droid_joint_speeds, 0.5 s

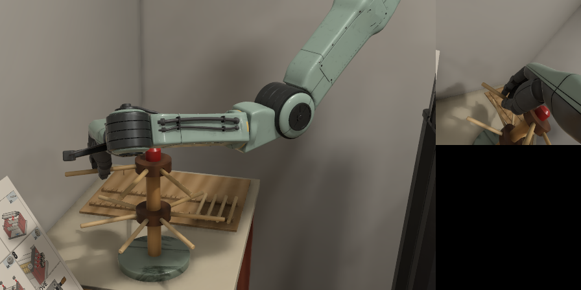R joints -44 37 61 -64 -107 89, 647 261 258, 22 -38 -90, 45 -78 44, 4, tips 20 44 148, 31 67 150, 9 68 150, -13 52 67. Torso joints 783. Camera 246 1213 712, 15 -92 -36, -98 -17 3

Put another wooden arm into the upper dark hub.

[-0.02, -0.13, 0.23, -0.03, -0.06, -0.09, 1.00, 0.000, 0.000, 0.000, 0.000, 0.000, 0.000, 0.000, 0.000, 0.000, 0.000, 0.000, 0.000, 0.000]
